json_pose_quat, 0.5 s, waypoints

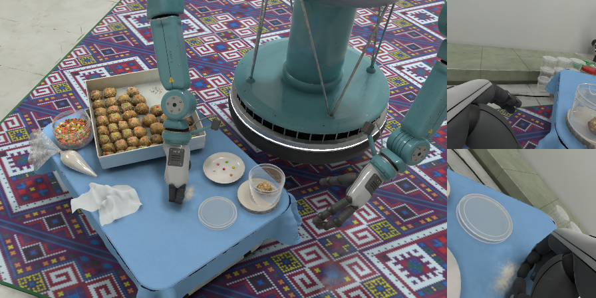R 481 -232 -4, 0 -2 -100, 98 18 0, 0, tips 18 37 106, 19 54 107, 6 44 73. L 428 90 32, 3 -76 -65, -100 -3 0, 96, tips 15 12 123, 21 -106 124, 4 -106 125. Camera 1102 39 851, -67 -18 -72, -28 96 2
{"right": {"position": [0.481, -0.232, -0.004], "rotation": [0.008, 0.642, 0.767, -0.007], "gripper": 0.000, "thumb": [0.018, 0.037, 0.106], "index": [0.019, 0.054, 0.107], "middle": [0.006, 0.044, 0.073]}, "left": {"position": [0.428, 0.090, 0.032], "rotation": [0.289, 0.654, -0.632, 0.299], "gripper": 0.096, "thumb": [0.015, 0.012, 0.123], "index": [0.021, -0.106, 0.124], "middle": [0.004, -0.106, 0.125]}}

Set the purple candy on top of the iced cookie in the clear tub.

{"right": {"position": [0.480, -0.232, -0.003], "rotation": [0.008, 0.642, 0.767, -0.008], "thumb": [0.018, 0.040, 0.105], "index": [0.019, 0.051, 0.107], "middle": [0.006, 0.044, 0.069]}, "left": {"rotation": [0.290, 0.654, -0.630, 0.301]}}
